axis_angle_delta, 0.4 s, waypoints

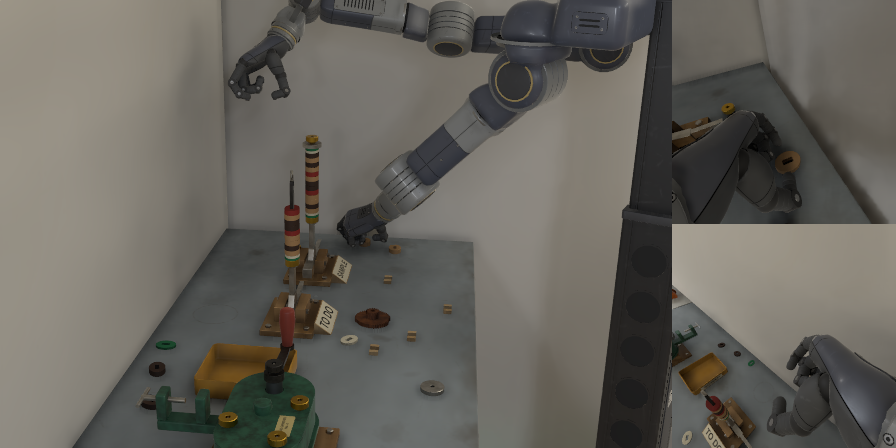R 605 226 396, -37 34 -87, 69 73 0, 24, tips 16 20 107, 17 74 107, 7 44 74, -10 40 66, -21 39 59. L 564 -114 10, 17 -47 -87, -94 -33 0, 24, tips 17 -20 106, 17 -74 108, 7 -44 74, -10 -40 66, -22 -39 60. Base. Camera -416 1642 782, 48 -81 -34, -85 -52 1

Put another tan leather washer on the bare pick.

right position: 0.0 0.0 0.0; rotation: -1.00 0.08 0.00 0.1; gripper: 2.4; thumb: 0.1 0.0 0.0; index: 0.0 0.0 0.0; middle: 0.0 0.0 0.0; ring: 0.0 0.0 0.0; little: -0.1 0.0 0.0
left position: 0.1 -0.6 -0.9; rotation: -0.61 0.00 -0.79 0.1; gripper: 2.4; thumb: 0.0 0.0 0.0; middle: 0.0 0.0 0.0; ring: 0.0 0.0 0.0; little: 0.0 0.0 0.0
base: 0.0 0.0 0.0
